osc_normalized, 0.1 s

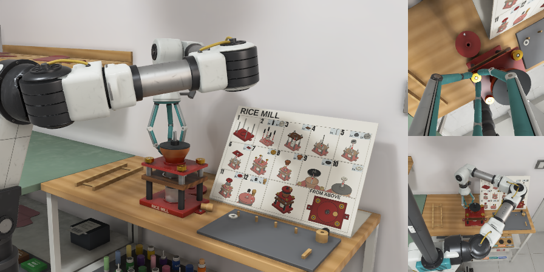R 470 -179 138, -8 -9 -99, -88 -46 11, 18, tips 0 -15 198, 17 1 198, -8 12 198. Base. Camera -531 -906 471, 83 50 -22, 52 -85 2

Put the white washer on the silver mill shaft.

[0.000, 0.000, 0.000, 0.000, 0.000, 0.000, 0.73, 0.000, 0.000, 0.000, 0.000, 0.000, 0.000, 0.000, 0.000, 0.000, 0.000, 0.000, 0.000]
